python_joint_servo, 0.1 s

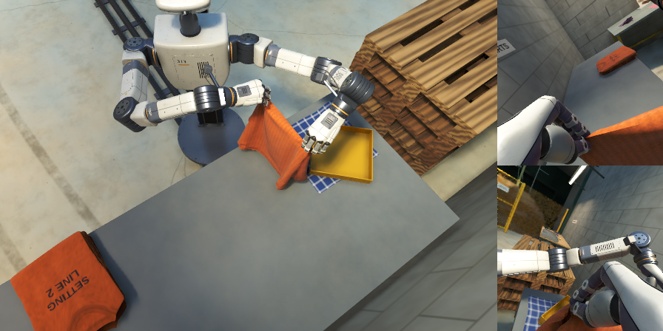R joints 98 -1 -62 78 124 -55 -17, 388 249 1162, -29 49 -82, -9 84 53, 0, tips 15 42 124, 22 50 126, 8 52 127, -13 47 122, -27 49 109. L joints 105 58 -60 66 110 -89 -25, 587 373 1162, 13 -22 -97, -70 67 -24, 1, tips 15 -37 126, 22 -52 126, 4 -52 126, -13 -47 121, -27 -49 109. Torso joints 554. Base. Camera 1017 143 2006, -40 4 -91, 7 100 2
right.servo_j([1.706, -0.012, -1.081, 1.358, 2.156, -0.964, -0.289])
right.gripper.move(0.000)
right.move_thumb(0.015, 0.042, 0.124)
right.move_index(0.022, 0.050, 0.126)
right.move_middle(0.008, 0.052, 0.127)
right.move_ring(-0.013, 0.047, 0.122)
right.move_little(-0.027, 0.049, 0.109)
left.servo_j([1.830, 1.006, -1.052, 1.151, 1.919, -1.556, -0.436])
left.gripper.move(0.001)
left.move_thumb(0.015, -0.037, 0.126)
left.move_index(0.022, -0.052, 0.126)
left.move_middle(0.004, -0.052, 0.126)
left.move_ring(-0.013, -0.047, 0.121)
left.move_little(-0.027, -0.049, 0.109)
torso.move(0.554)
base.move(0.000, 0.000, 0.000)

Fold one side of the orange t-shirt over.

right.servo_j([1.751, -0.051, -1.113, 1.344, 2.177, -0.908, -0.273])
right.move_thumb(0.020, 0.076, 0.105)
right.move_index(0.018, 0.029, 0.115)
right.move_middle(0.004, 0.039, 0.120)
right.move_ring(-0.012, 0.048, 0.121)
left.servo_j([1.852, 1.036, -1.041, 1.128, 1.931, -1.602, -0.464])
left.gripper.move(0.000)
left.move_thumb(0.019, -0.078, 0.105)
left.move_index(0.019, -0.030, 0.116)
left.move_middle(0.005, -0.042, 0.121)
